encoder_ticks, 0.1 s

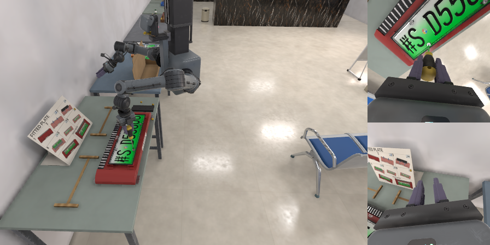R joints 64 73 -42 136 -83 -41 -34, 514 -342 326, 84 -10 -53, -11 -99 0, 26. L joints -45 140 44 106 -68 28 -110, 484 283 247, -1 0 -100, -98 -20 1, 31. Torso joints 428. Base. Camera 638 1235 1100, -37 -66 -66, -88 48 1
2775,2875,1574,3592,1104,1587,1659,26,1534,3646,2553,3254,1274,2371,794,31,428,0,0,2048

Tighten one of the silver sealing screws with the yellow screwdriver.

2773,2875,1574,3592,1107,1586,1658,26,1510,3629,2593,3252,1241,2351,1119,22,429,0,0,2048
